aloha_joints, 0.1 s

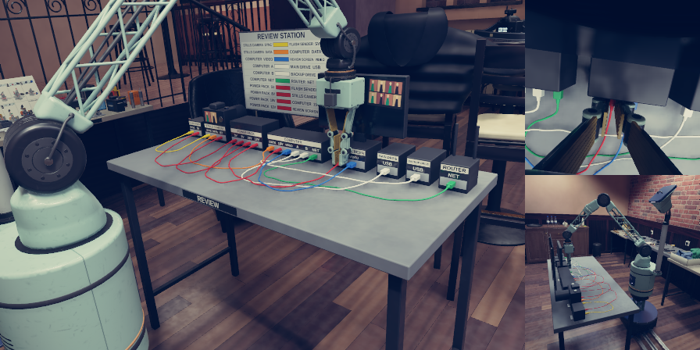R joints 16 40 99 0 41 -15, 788 -214 44, -2 0 -100, -1 -100 0, 10. Torso joints 17. Base. Camera -250 -874 466, 67 65 -36, 67 -74 -8
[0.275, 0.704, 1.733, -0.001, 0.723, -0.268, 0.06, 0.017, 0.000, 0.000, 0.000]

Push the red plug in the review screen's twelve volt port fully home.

[0.278, 0.694, 1.753, 0.004, 0.693, -0.272, 0.00, 0.017, 0.000, 0.000, 0.001]
